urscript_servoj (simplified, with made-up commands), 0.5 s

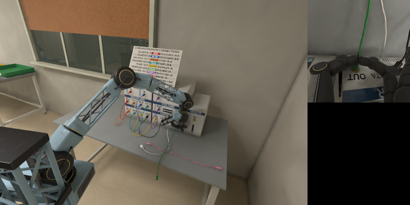R joints 27 53 -33 75 47 65 -154, 687 -539 55, 22 15 -96, 12 98 18, 0, tips 0 -14 160, 30 116 164, 0 7 161, -30 117 164. Torso joints 395. Base. Camera -340 -492 774, 88 13 -45, 16 -99 4
servoj([0.4680, 0.9165, -0.5830, 1.3061, 0.8149, 1.1259, -2.6818])
rq_move(255)
set_thumb([0.000, -0.014, 0.160])
set_index([0.030, 0.116, 0.164])
set_middle([0.000, 0.007, 0.161])
set_ring([-0.030, 0.117, 0.164])
set_torso([0.395])
set_base([0.000, 0.000, 0.0000])

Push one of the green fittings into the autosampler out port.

servoj([0.4688, 0.9259, -0.5788, 1.2832, 0.8153, 1.1313, -2.6728])
set_thumb([0.000, -0.008, 0.156])
set_middle([0.000, 0.000, 0.157])
set_ring([-0.030, 0.116, 0.164])
set_base([0.000, 0.000, -0.0001])
